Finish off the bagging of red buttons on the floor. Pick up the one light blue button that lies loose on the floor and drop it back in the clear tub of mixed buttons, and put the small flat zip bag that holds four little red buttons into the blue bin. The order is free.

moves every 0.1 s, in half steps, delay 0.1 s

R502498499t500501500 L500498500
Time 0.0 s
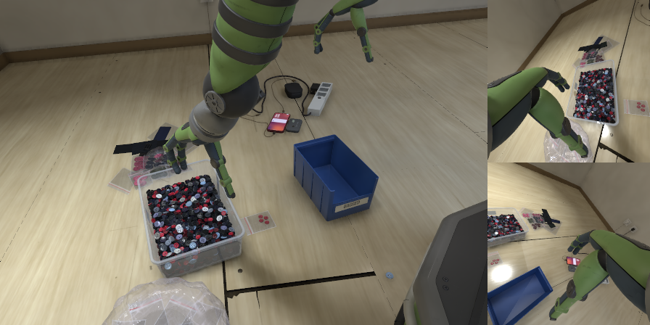C538 R561578458500600500422500563118t515472641i523610644m506610644e634447415 L476605374500600500577500437118t515527641i523390644m506390644e529468322

R496504495t500506502i500494500m500494500 L496498493
R488512489500502500500t500511502i500488500m500488500 L488498484
R473526478500506500500t500511504i500488500m500488500 L474498464
R460540466500510500500t500512501i500488500m500488500 L461496446
R446554457500514500500t500510500i500488500m500488500 L451496431
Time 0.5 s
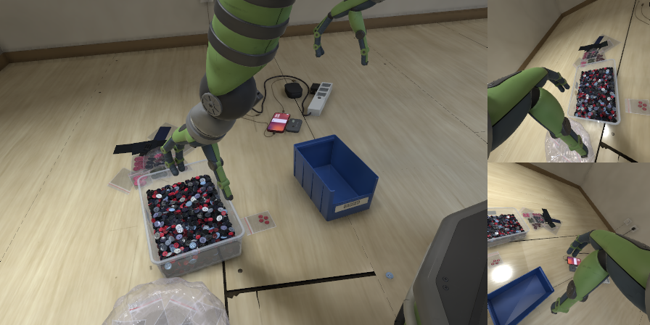C538 R559580457500600500423500564103t515482644i523600644m506600644e632449415 L475605372500600500577500437118t515527641i523390644m506390644e527468320

R437566449499518498500t500506498i500488500m500488500 L449496426
R433572444499520498500t500505499i500488500m500488500 L451496431
R432574443499522498500t500506501i500488500m500488500 L461496446
R433576444499524498500i500488500m500488500e404562480 L475496466
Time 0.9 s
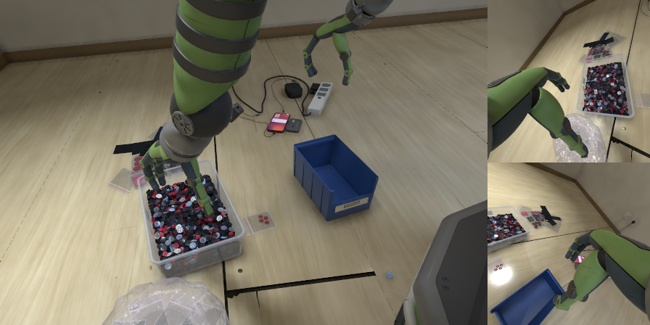C538 R549590449501600499430501571080t515490645i523585644m506586644e618455414 L466605360500600500577500437118t515527641i523390644m506390644e519467309

R430574444500526500500t500508499i500489500m500489500
R430576444499526498500t500506500i500495500m500495500
R430574444499526498500t500509501i500497500m500496500
R430574444499526498500t500512502i500499500
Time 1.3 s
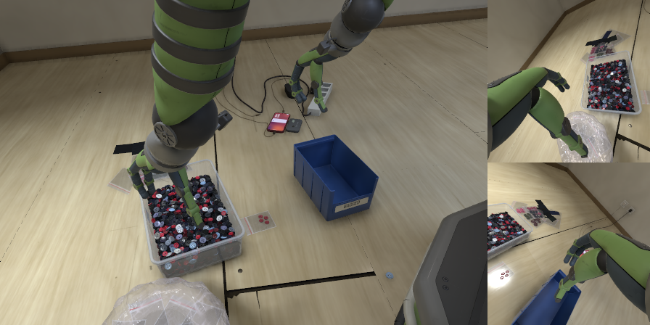C538 R538604440501600498441503581059t515498645i523572644m506572644e602466410 L463605356500600500577500437118t515527641i523390644m506390644e516467305

R432574443500526500500t500503501i500497500
R432574443500526500500t500512502i499490498m500495499 L500498500
R432576443500524500500t500503500i500499500m500499500e432588461
R432578446499524498500i500502500m500501500
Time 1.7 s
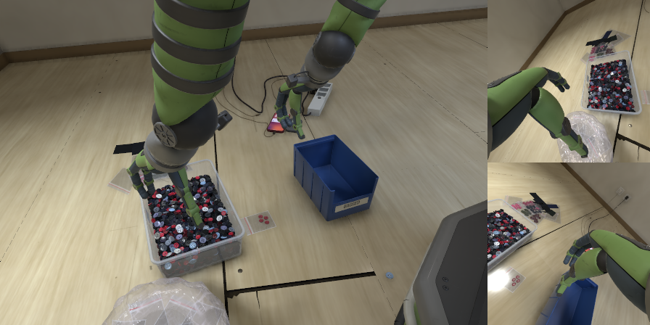C538 R526616430502600496454504589047t515507646i523568644m506570644e587478402 L463605356500600500577500437118t515527641i523390644m506390644e516467305

R436582447499522498500t500499499
R440586452499520498500
R445590455498516501500i500501500
R453594461500512500500
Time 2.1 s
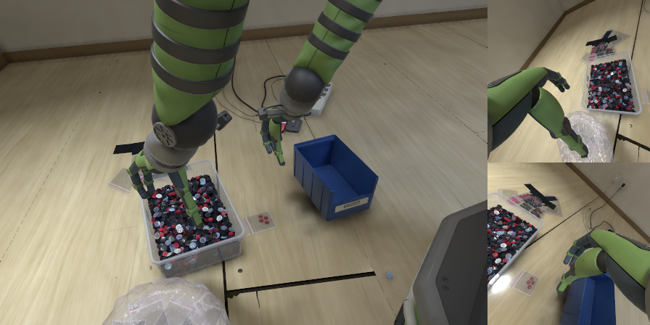C538 R515630421502600495466505594044t515511646i523570644m506571644e578494396 L463605356500600500577500437118t515527641i523390644m506390644e516467305

R460594466
R469584474
R479568481
R486548491
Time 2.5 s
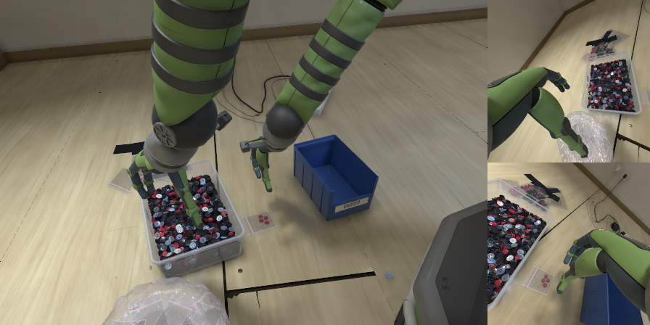C538 R507646415503600495471506596044t515511646i523570644m506571644e572512391 L463605356500600500577500437118t515527641i523390644m506390644e516467305

R492532494500500503500
R495518497
hold
hold
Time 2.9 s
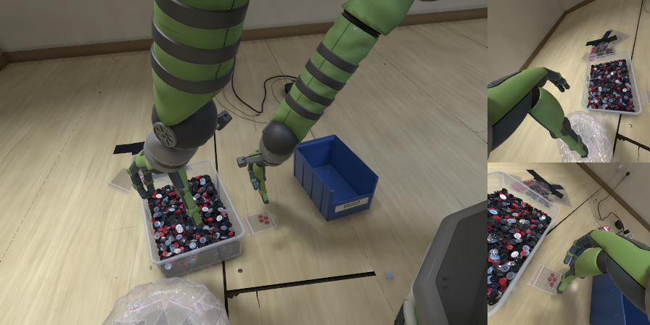C538 R505654414502600495471506596044t515511646i523570644m506571644e572520389 L463605356500600500577500437118t515527641i523390644m506390644e516467305

hold
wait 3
R502496499 L503496500
hold
hold
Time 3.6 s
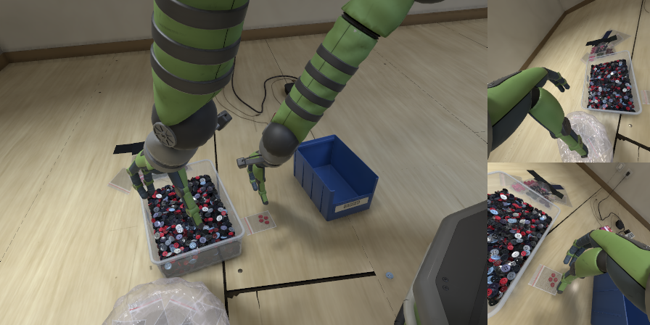C538 R505654414502600495471506596044t515511646i523570644m506571644e572521389 L463605356500600500577500437118t515527641i523390644m506390644e516467305

hold
R498500501
R492514499
R483532496
R472560492
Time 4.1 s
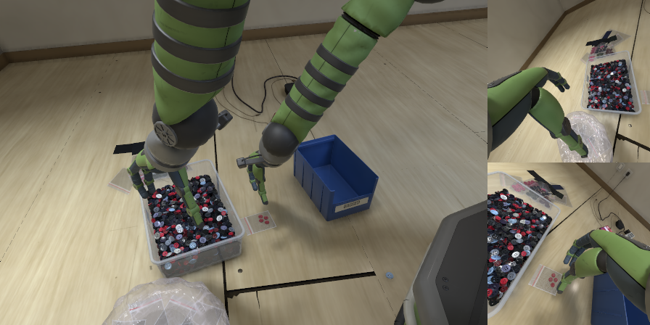C538 R505654414501600495471505596044t515511646i523570644m506571644e572521389 L463604356500600500577500437118t515527641i523390644m506390644e516466305

R464580492
R468594493
R480592496
R492574499
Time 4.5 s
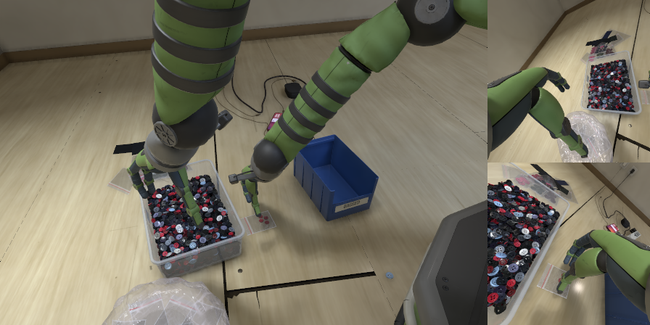C538 R500666412502600494471506596044t515511646i523570644m506571644e573539385 L463605356500600500577500437118t515527641i523390644m506390644e516466305

R497554500
R500538500
R502528499
R502518499
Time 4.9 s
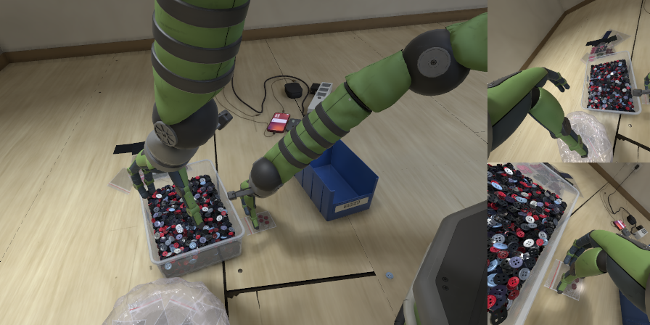C538 R498677412502600494471506596044t515511646i523570644m506571644e577556380 L463605356500600500577500437118t515527641i523390644m506390644e516466305

hold
hold
L500498500
R502500499
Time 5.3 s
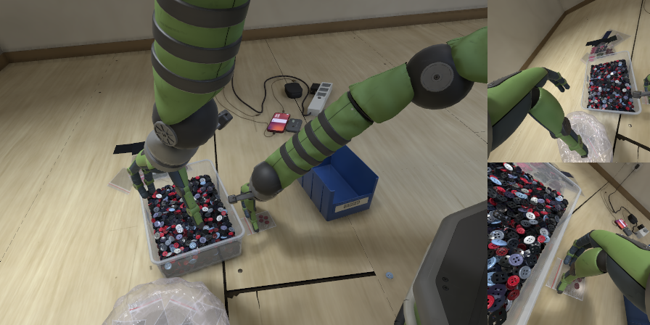C538 R498679412501600495471505596044t515511646i523569643m506570643e578560378 L463604356500600500577500437118t515527641i523390644m506390644e516466305

Ri501502501
R503504500
R504510499
R504512499
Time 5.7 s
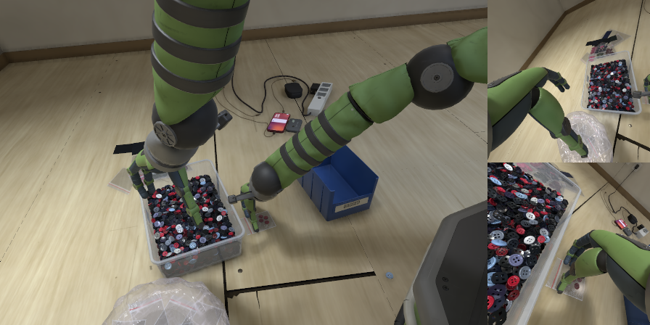C538 R498680413501600495471505596043t515511646i523569643m506570643e578560378 L463605356500600500577500437118t515527641i523390644m506390644e516466305

R505512496i501504502m500501501
Rt500501500
Ri501505502
Rt500502500i501506502m501503501
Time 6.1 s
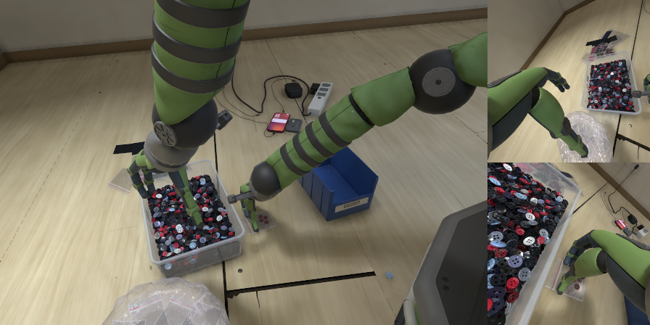C538 R498680413501600495471505596043t515510646i523567643m506569643e579562377 L463604356500600500577500437118t515527641i523390644m506390644e516467305

Ri501507502
Ri502508502
Rt501503500
Ri501503502m500500501
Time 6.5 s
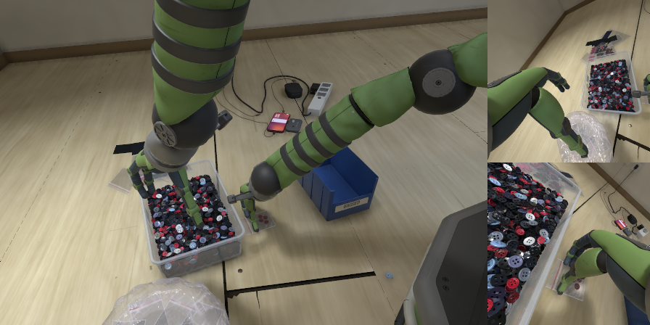C538 R498680413501600495472505596044t514510646i523568643m506569643e579562377 L463605356500600500577500437118t515527641i523390644m506390644e516467305

R506510495t501505500i500498501m500496501
R505508496t501500500i500497501
R506508495496500498500t500499500i500496500m500495500
Ri500496500m500495500e502512490
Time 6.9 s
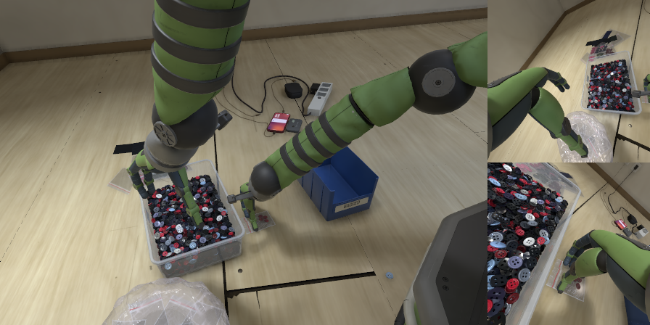C538 R498680413501600496471505596039t515512646i523566643m506567644e579562377 L463605356500600500577500437118t515527641i523390644m506390644e516467305

R508508493493500498500i500496500m500495500
Rm500495500
R508508493493498498500i500496500m500495500
Rm500495500
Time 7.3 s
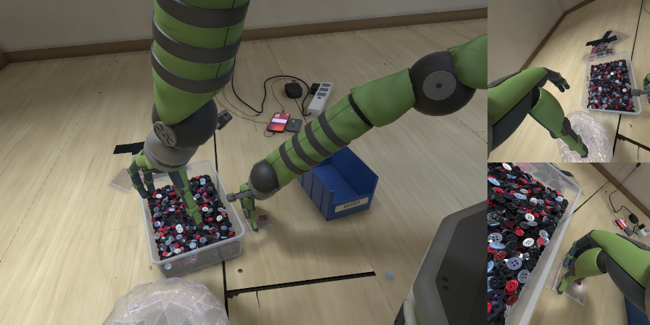C538 R498680413502600494472507596037t515510646i523563643m507562643e579562376 L463604356500600500577500437118t515527641i523390644m506390644e516467305

R508508493495500497500i500497501
R508506493495500497500i500497501m500496501
Rm500496501
R509506492493500498500i501496501m500495500
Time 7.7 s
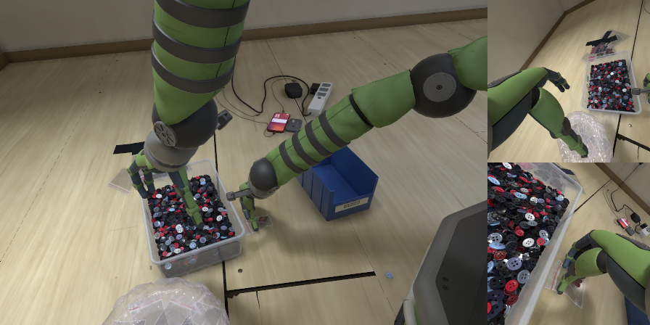C538 R498680413502600492471508595033t515510646i523559643m507557644e579563376 L463604356500600500577500437118t515527641i523390644m506390644e516466305

Ri501496501m500495500
Ri500496501m500495500
Ri500495500m500495500
Ri500495500m500495500
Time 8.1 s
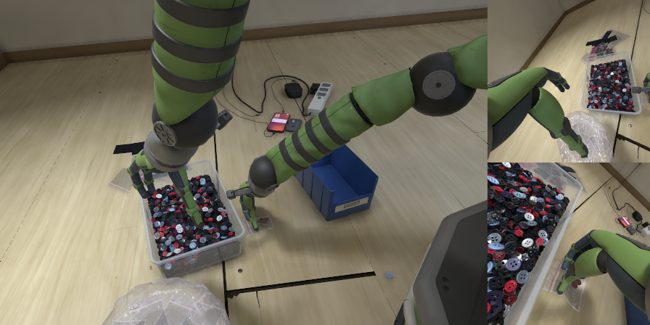C538 R498679413503599490471510595027t515510646i523555644m507551644e579563377 L463604356500600500577500437118t515527641i523390644m506390644e516466305

Ri500495500m500495500
Ri500496500m500495500
R505504493i500495500m500494500
Ri500496500
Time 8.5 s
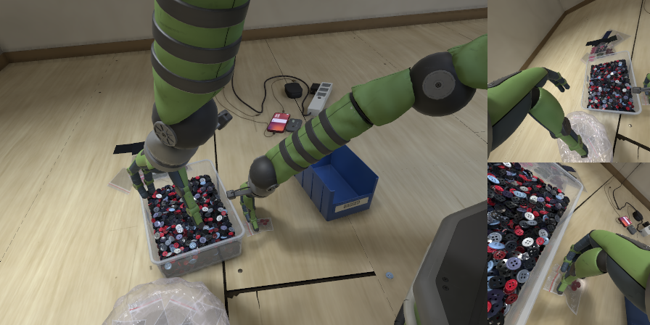C538 R498680413503599490471511595022t515510646i523549643m507545644e579563377 L463604356500600500577500437118t515527641i523390644m506390644e516466305

R503502495i500496501
R505500496i500496501
R505496496i500496501
R505490496t500507501i499498498m499498499
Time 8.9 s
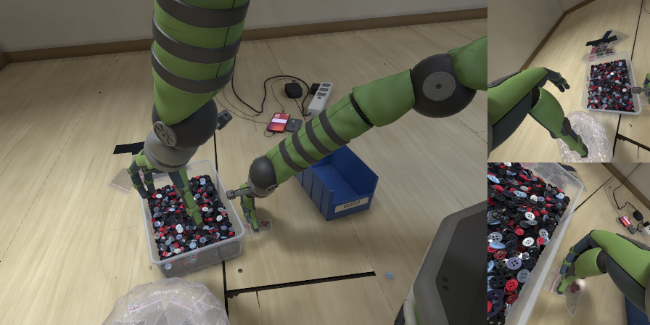C538 R498680413503599489472511595017t515510646i523543644m507540644e580563377 L463604356500600500577500437118t515527641i523390644m506390644e516466305

R502478496t501516502i498495496m499496498e481454514
R502460499t501522501i497492494m499494496
R500436500t501518500i498492496
R503414500t500514499i498492497m500497498
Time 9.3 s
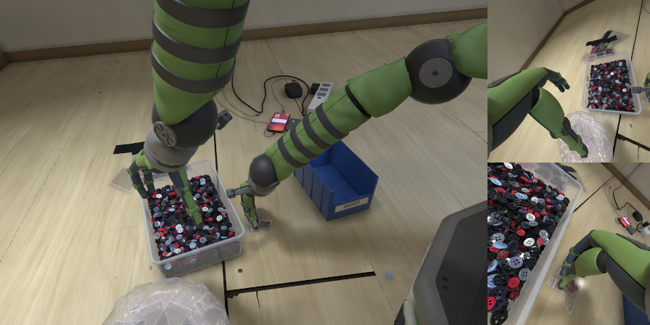C538 R498677412503599489471511595001t515522648i522538641m506537642e577556379 L463604356500600500577500437118t515527641i523390644m506390644e516466305

R503400500t501514500i497491497
R502396499t501515500
R503412500
R502432499
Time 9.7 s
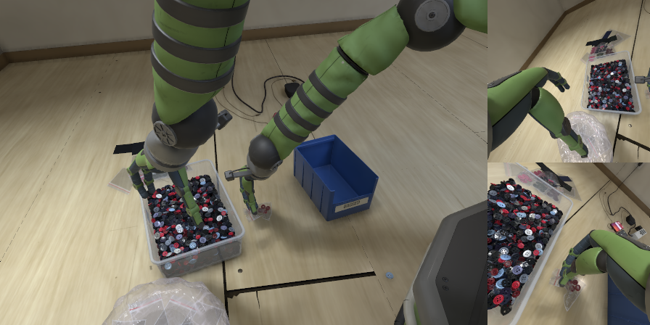C538 R498664412503599489471511595000t515524647i522538642m506536641e571535385 L463604356500600500577500437118t515527641i523390644m506390644e516466305

R502460499
hold
hold
hold
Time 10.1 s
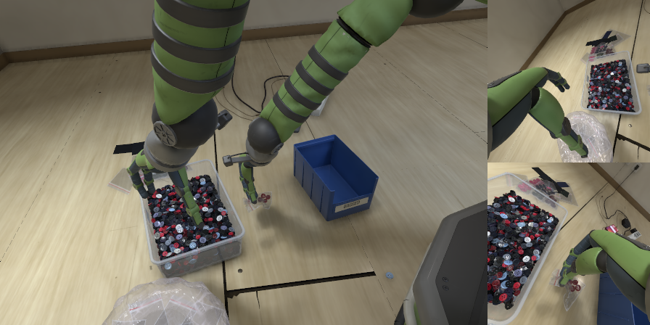C538 R498654412503599489471511595000t515524647i521539643m506536641e571525386 L463604356500600500577500437118t515527641i523390644m506390644e516466305

hold
hold
hold
hold
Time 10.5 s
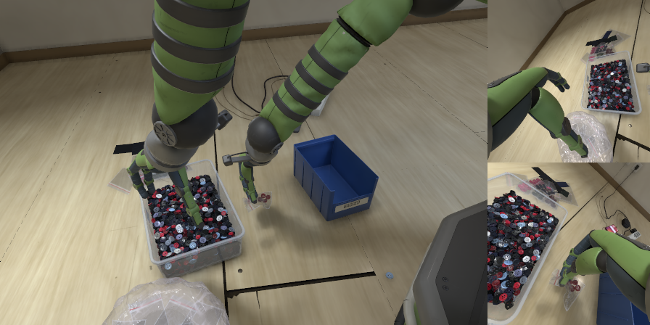C538 R498654412503599489471512595000t515524647i521539643m506536641e571525386 L463604356500600500577500437118t515527641i523390644m506390644e516466305

hold
hold
hold
hold
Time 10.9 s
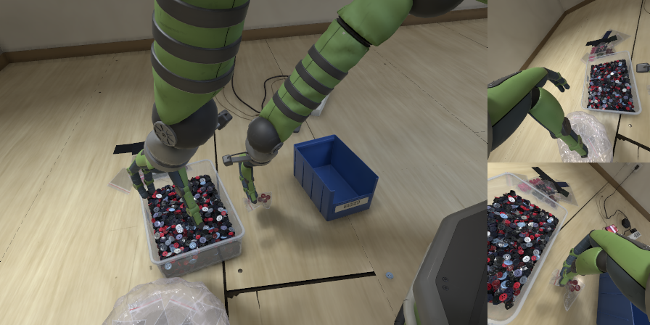C538 R498654412503599489471512595000t515524647i521539643m506536641e571525386 L463604356500600500577500437118t515527641i523390644m506390644e516466305

hold
R514490507e497482497
R527478513e500460506
R549460526501496502500
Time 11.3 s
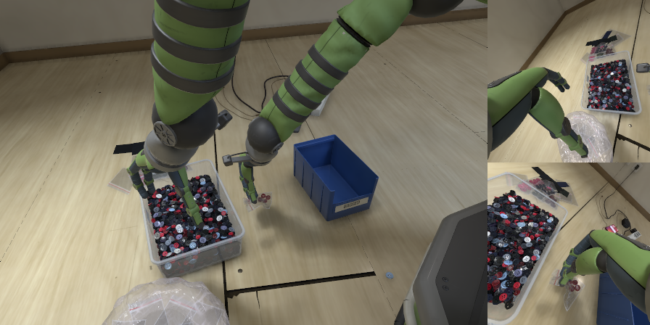C538 R499654412503599489471512595000t515524647i521539643m506536641e571525386 L463605356500600500577500437118t515527641i523390644m506390644e516466305

R567448534503490500500
R585436543503484500500
R594432548503480500500
R603436551503478500500
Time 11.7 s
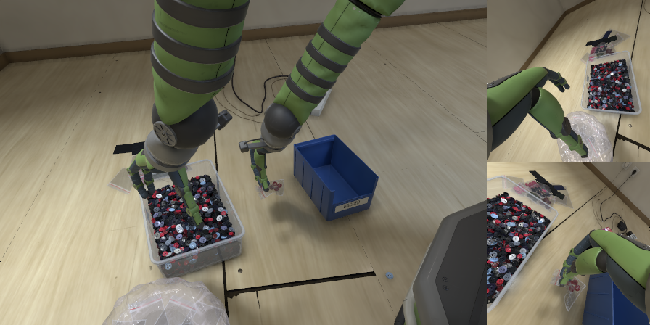C538 R509646418503599491467510594000t515524647i521539643m506536641e571510389 L463604356500600500577500437118t515527641i523390644m506390644e516466305

R610444553503476500500
R614454555503476500500
R617464555501474502500
R618476556501474502500e592462621
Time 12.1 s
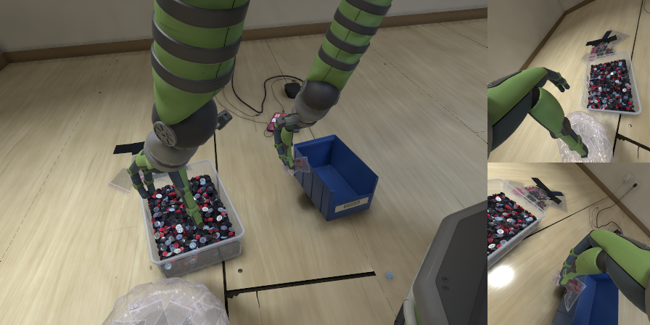C538 R526636427504600493455508589000t515524647i521539643m506536641e576493393 L463604356500600500577500437118t515527641i523390644m506390644e516466305

R615490556501474502500e602478623
R612510556503476503500
R607534553503480503500
R589566545501486502500
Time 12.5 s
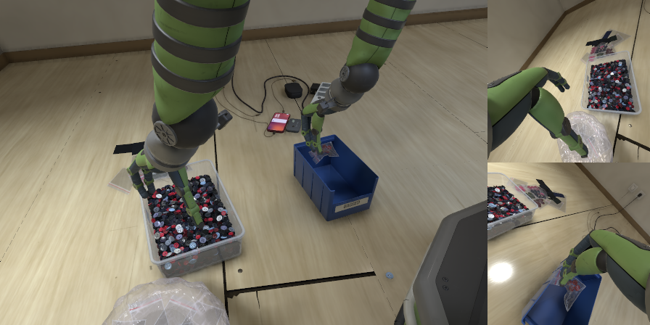C538 R546634437504600495442506581000t515525647i521538643m506536641e593487413 L463604356500600500577500437118t515527641i523390644m506390644e516467305

R566594533
R540614518500496500500
R521620509
R507610502
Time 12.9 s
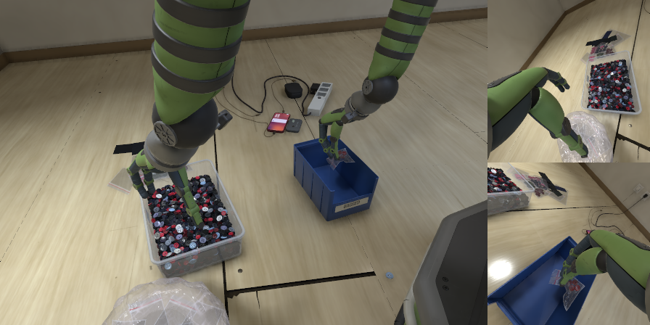C538 R559648443504600496437506577000t514525647i521538643m506537641e602500425 L463604356500600500577500437118t515527641i523390644m506390644e516466305

R501592502
R500568500
R500548500
R500528500
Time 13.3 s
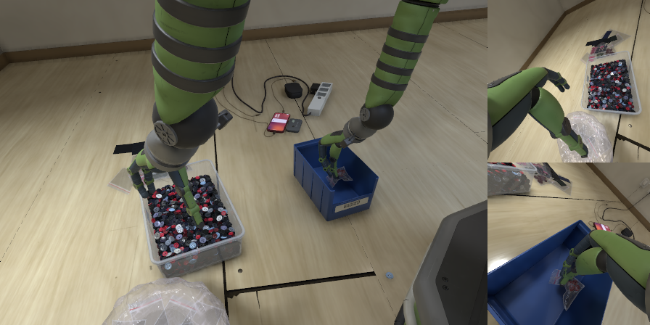C538 R559665443504600495437506577000t514525647i521538643m506537641e602516427 L463604356500600500577500437118t515527641i523390644m506390644e516466305

hold
hold
R500498500
hold
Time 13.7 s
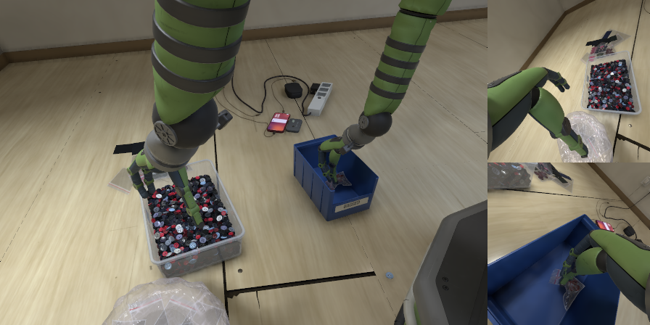C538 R559669443503600496437506577000t514525647i521538643m506537641e602520426 L463604356500600500577500437118t515527641i523390644m506390644e516466305

hold
R500496500t501512499i499494496m500501499
R500494500t501504500i502507500m500512502
R500490500t500494500i502518501m500525503
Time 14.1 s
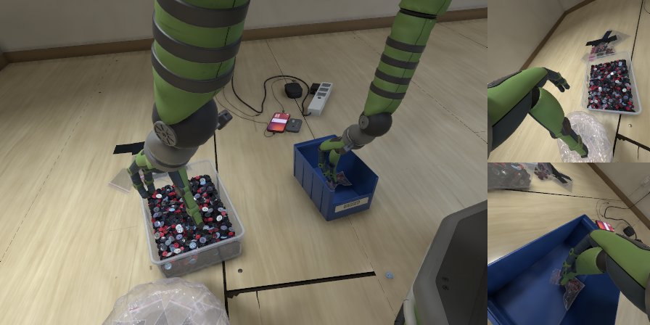C538 R559669443503600496437505577000t515525647i522539643m506538641e602520426 L463604356500600500577500437118t515527641i523390644m506390644e516466305

R500490500t500489500i501521501m500521502
R502490499t500488499i501522501m500516500
R502490499t500494499i500513500m500509500
R502480499i500506500
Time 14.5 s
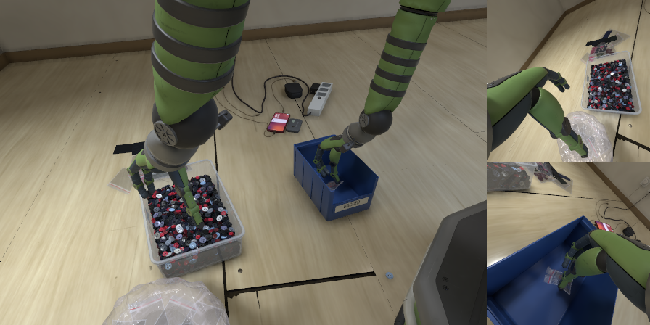C538 R559667443503600496437505577032t515516647i523563644m506562643e602519427 L463604356500600500577500437118t515527641i523390644m506390644e516466305

R500464500
R500436500
R500408500e506418500
R500388500e511394498
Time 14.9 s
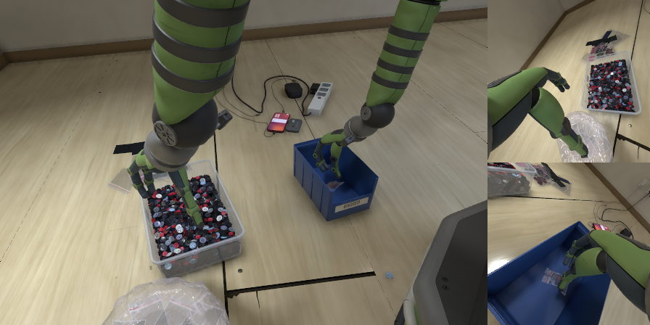C538 R560662443503600496437505577036t515516646i523566643m506566644e602514427 L463604356500600500577500437118t515527641i523390644m506390644e516466305

R500382500
R500400500
R501424502
R500456500
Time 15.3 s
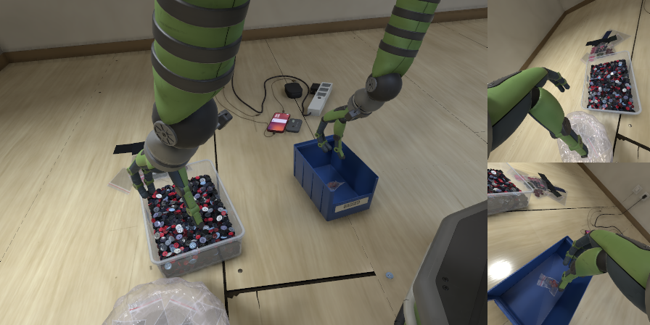C538 R559642443503600496437505577036t515516646i523566643m506566644e604496426 L463604356500600500577500437118t515527641i523390644m506390644e516466305

hold
hold
hold
hold
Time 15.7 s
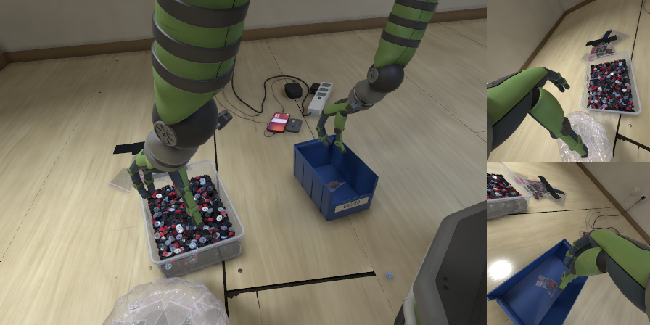C538 R560639443503600496437505577036t515516646i523566643m506566644e604491425 L463604356500600500577500437118t515527641i523390644m506390644e516466305

R502498487500494500500t500506500i500495500m500494500
R506498473500488500500t500512500i500490500m500489500
R510500457500476500500t500512500i500489500m500488500
R514502443500466500500t500504500i499498499m500499499
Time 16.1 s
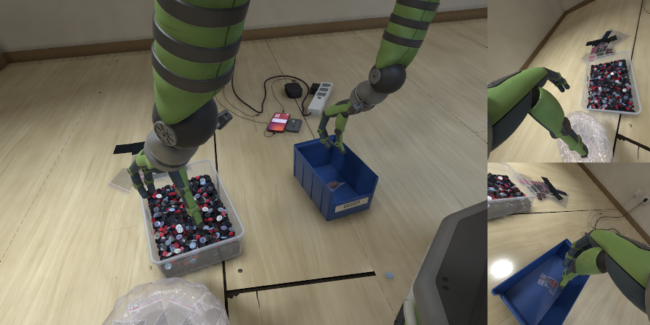C538 R560639441504600496434506575021t515523647i523560644m506559644e605491425 L463604356500600500577500437118t515527641i523390644m506390644e516466305

R517502437500458500500t501514500i498492497m500496498
R517502435500454500500t500502500i500497501m500498500
R516502436500452500500t501510500i500494499m500495499
R516502439500452500500t500496500i501503502m500500501
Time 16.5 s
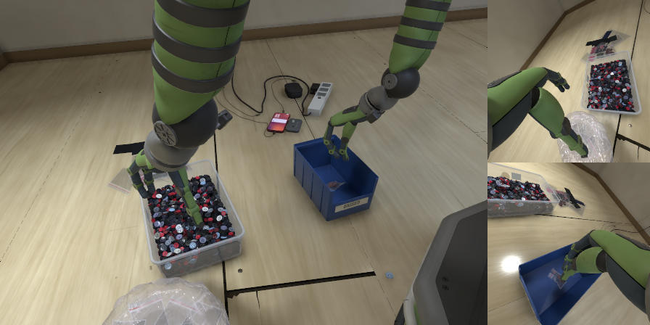C538 R563639431505600497418506557006t515532647i522553643m506554643e607491427 L463604356500600500577500437118t515527641i523390644m506390644e516466305

R514502443500452500500t500501500i500499500m500500501
R512502444500452500500t499495499i501501501m500500501
R514502446499454498500
R514502446499454498500
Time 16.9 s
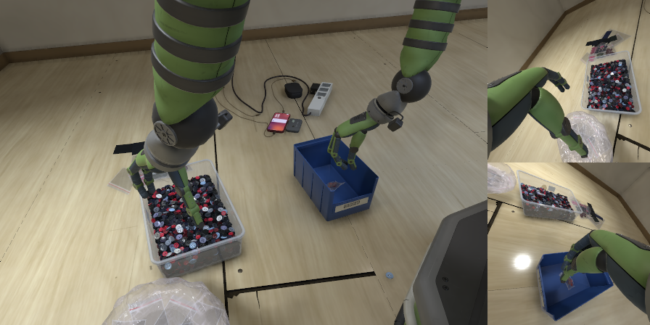C538 R565640421506600499405506531007t515531646i523553643m506553644e610492429 L463604356500600500577500437118t515527641i523390644m506390644e516466305

R514500448499454498500t500499500
R514500448500452500500
R514500448500452500500
R512500450500452500500
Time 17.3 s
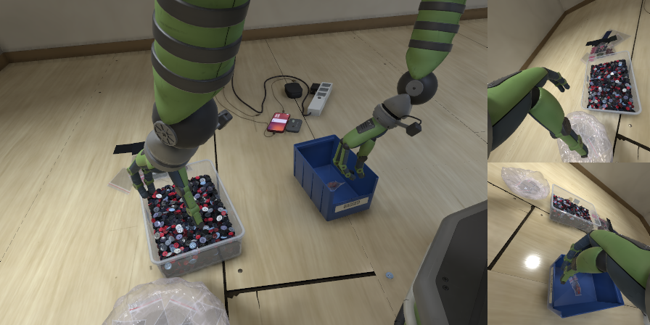C538 R567640412506600501400506504008t515530646i524553643m506553644e612492431 L463604356500600500577500437118t515527641i523390644m506390644e516466305

R512502450500452500500
R512502450499452498500
R514502448499452498500
R512500450499452498500
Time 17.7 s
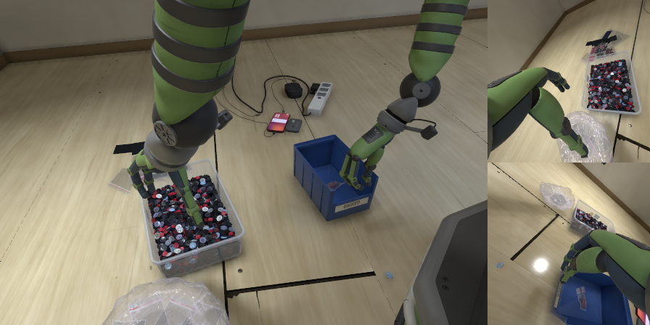C538 R569641404506600503403507476008t515530646i524553643m506553644e613494432 L463604356500600500577500437118t515527641i523390644m506390644e516466305

R514502448500454500500
R514502448500454500500
R514502446500454500500
R514500446499452498500
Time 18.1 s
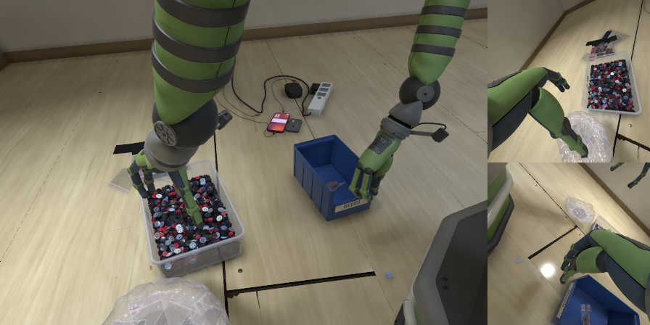C538 R571641395506600504413507451008t515530646i524553643m506553644e614496433 L463604356500600500577500437118t515527641i523390644m506390644e516466305

R514502443499452498500
R515504442500452500500
R516510439500452500500
R516516439500452500500
